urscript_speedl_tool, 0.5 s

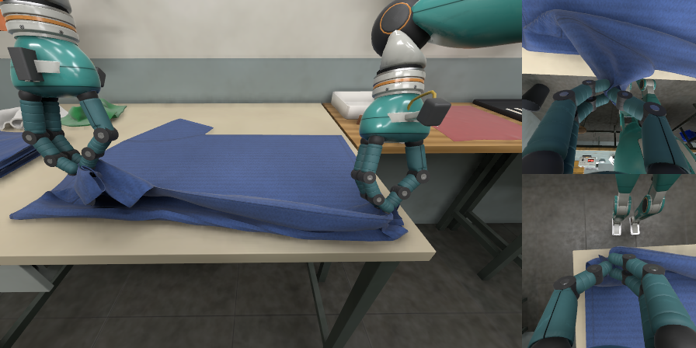R 186 213 229, -1 88 -48, -100 -1 -1, 0, tips 0 -4 142, 12 7 145, -12 7 145. L -248 158 249, 1 96 -29, 100 -1 1, 0, tips 0 6 142, 12 -7 144, -12 -6 144. Base. Head 0 35. Camera 1060, 0 58 81, 100 0 0

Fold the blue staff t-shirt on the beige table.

speedl(in_tool([0.029, 0.001, 0.011, 0.00, -0.05, 0.00]), a=5) # right
rq_move(255) # right
set_thumb([0.000, 0.000, 0.000]) # right
set_index([0.000, 0.000, 0.000]) # right
set_middle([0.000, 0.000, 0.000]) # right
speedl(in_tool([-0.085, -0.002, 0.009, 0.00, 0.04, 0.00]), a=5) # left
rq_move(255) # left
set_thumb([0.000, 0.000, 0.000]) # left
set_index([0.000, 0.000, 0.000]) # left
set_middle([0.000, 0.000, 0.000]) # left
set_base([0.000, 0.000, 0.000])
set_head([0.00, 0.00])
